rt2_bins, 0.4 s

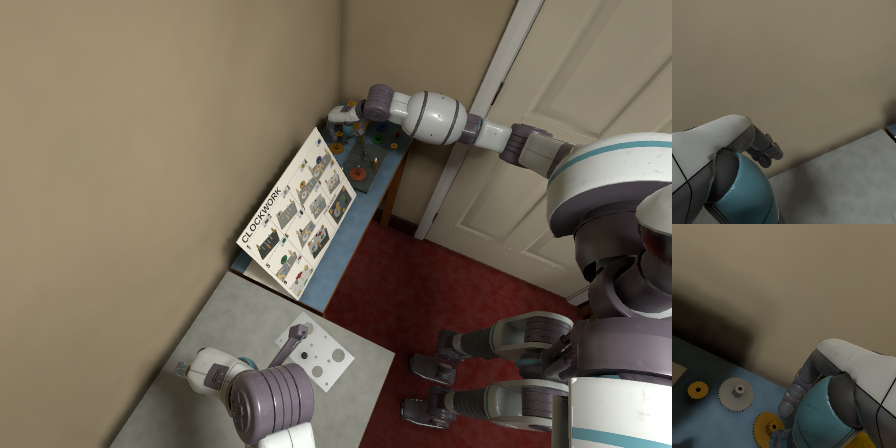R 626 -597 872, 3 -1 -100, 95 -32 3, 7, tips 21 38 153, 24 77 155, 9 54 85. L 596 249 1149, 0 0 -100, -100 0 0, 119, tips 21 14 152, 30 -130 154, 6 -130 154. Base. Camera 403 280 1897, 12 -47 -88, -96 -28 2

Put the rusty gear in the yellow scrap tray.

0 85 170 147 128 129 126 242 128 128 128 128 128 128 128 128 130 128 128 128 128 128 128 0 128 128 128 128 128 128 128 128 128 128 128 128
